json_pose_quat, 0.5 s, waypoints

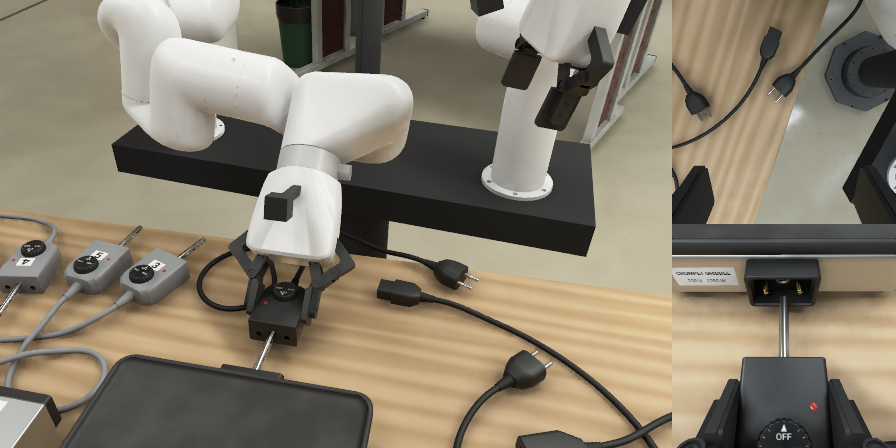R 581 87 44, 79 8 -60, 10 -99 0, 54. L 418 316 255, 9 -23 -97, -91 -41 2, 89. Camera 1023 294 501, -77 -25 -59, -31 95 0
{"right": {"position": [0.581, 0.087, 0.044], "rotation": [0.021, -0.894, -0.046, -0.444], "gripper": 0.054}, "left": {"position": [0.418, 0.316, 0.255], "rotation": [0.074, 0.833, -0.539, 0.099], "gripper": 0.089}}

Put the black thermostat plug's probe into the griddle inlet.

{"right": {"position": [0.605, 0.090, 0.047], "rotation": [0.024, -0.907, -0.047, -0.417], "gripper": 0.045}}
